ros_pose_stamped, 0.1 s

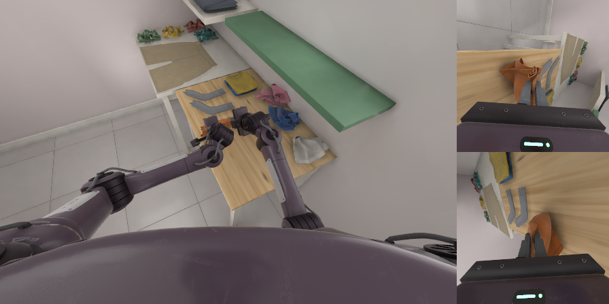R 654 -24 152, 67 35 -66, -59 -28 -75, 7. L 605 83 153, 70 29 -66, 60 27 76, 8. Base. Head 0 58. Camera 125 0 729, 53 0 -85, 0 -100 0
right_pose: {position: {x: 0.6537, y: -0.0240, z: 0.1516}, orientation: {x: -0.772, y: 0.482, z: -0.207, w: 0.359}}
right_gripper: {position: 0.0071}
left_pose: {position: {x: 0.6052, y: 0.0833, z: 0.1535}, orientation: {x: 0.495, y: 0.763, z: 0.343, w: 0.234}}
left_gripper: {position: 0.0081}
base: {forward: 0.0000, left: 0.0000, turn_left: 0.000}
head: {pan: -0.001, tilt: 1.013}

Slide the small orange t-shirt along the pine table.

right_pose: {position: {x: 0.6300, y: -0.0349, z: 0.1250}, orientation: {x: -0.776, y: 0.485, z: -0.199, w: 0.349}}
right_gripper: {position: 0.0065}
left_pose: {position: {x: 0.5816, y: 0.0715, z: 0.1258}, orientation: {x: 0.498, y: 0.769, z: 0.329, w: 0.228}}
left_gripper: {position: 0.0044}
base: {forward: 0.0001, left: 0.0000, turn_left: 0.000}
